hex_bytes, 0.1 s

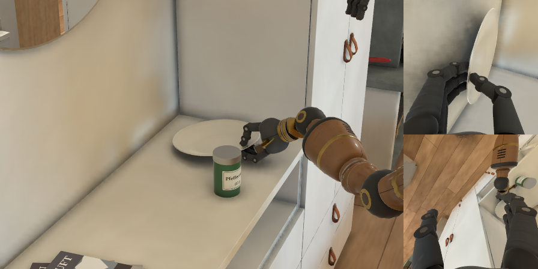R 412 455 1523, 0 100 0, -94 0 -34, 126, tips 0 -75 145, 23 74 147, 0 74 147, -23 74 147. L 103 852 1598, -65 54 54, -41 -84 35, 0, tips 0 6 142, 23 -10 145, 0 -10 145, -23 -10 145. Camera 1732, -1 46 89, 100 2 0

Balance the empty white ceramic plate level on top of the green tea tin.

8008008008008008000008008008008008008008008008008008008008028507DA71C801802FFF800800800800800800800800800800800800
